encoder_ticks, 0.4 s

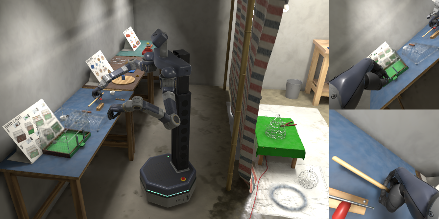R joints 75 77 -104 89 41 -59 71, 512 -455 48, 0 0 -100, 77 -64 0, 1, tips 18 34 106, 19 56 108, 6 44 64, -10 42 58, -22 41 53. L joints 71 57 -46 91 91 -79 -38, 515 320 258, 31 -28 -91, -67 61 -42, 0, tips 15 -44 124, 21 -54 126, 3 -50 125, -13 -51 121, -28 -53 109. Torso joints 586. Base. Camera 801 2025 1185, -32 -83 -46, -93 36 -1
2898,2920,869,3055,2511,1372,2852,1,18,34,106,19,56,108,6,44,64,-10,42,58,-22,41,53,2853,2696,1520,3088,3086,1148,1611,0,15,-44,124,21,-54,126,3,-50,125,-13,-51,121,-28,-53,109,586,0,0,2048

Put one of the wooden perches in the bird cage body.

2873,3013,950,3084,2639,1287,2813,0,18,38,104,19,53,106,6,44,64,-10,42,58,-21,41,53,2852,2697,1521,3087,3087,1148,1612,0,16,-47,124,21,-52,125,4,-49,124,-13,-51,121,-28,-53,109,586,0,0,2048
